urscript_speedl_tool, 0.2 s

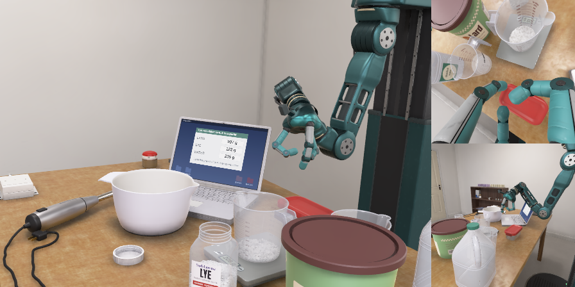R 233 299 1108, -1 87 -49, -33 46 82, 10, tips 0 0 152, 17 10 112, -17 10 112. Camera 514, 1 22 97, 100 -4 0

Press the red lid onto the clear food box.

speedl(in_tool([-0.142, 0.164, 0.017, -0.43, 0.11, -0.01]), a=5)
rq_move(238)
set_thumb([0.000, 0.000, 0.000])
set_index([0.000, 0.000, 0.000])
set_middle([0.000, 0.000, 0.000])
